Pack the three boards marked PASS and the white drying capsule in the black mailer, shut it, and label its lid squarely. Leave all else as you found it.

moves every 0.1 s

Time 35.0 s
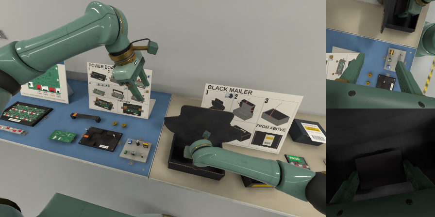C546 R537652319508592538598500478083e597586267 L482571342527596510478516404060e402539313

R501506500
hold
hold
hold
hold
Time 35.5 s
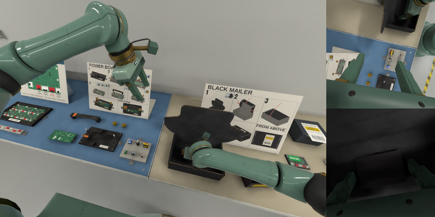C546 R537654320509592538598500478100e596587267 L482571342527596510478516404060e402539313

R499485497e505493503
R498470494e508488505
R498458492e509485506
R500452490500500500503e511483506
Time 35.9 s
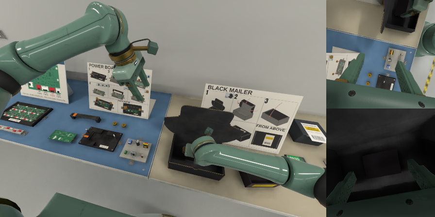C546 R537640317508592538598500478100e599583269 L482571342527596510478516404060e402539313

R515457490
R532467490500499500504
R546480491
R553490492500500500504
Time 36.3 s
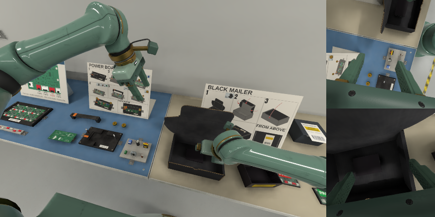C546 R552628313507592539598501479109e612574264 L482571342527596510478516404060e402539313

R555496494500500500500
R555499495499499500500
R556499496
R557500497
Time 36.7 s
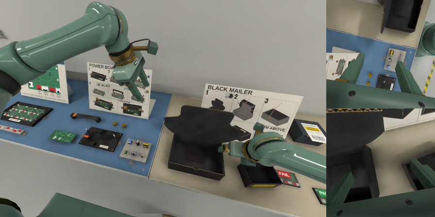C546 R576628311507592538598501480109e627566247 L482571342527596510478516404060e402539313

R556501499
R555502501499499499500
R555502502
R556504502
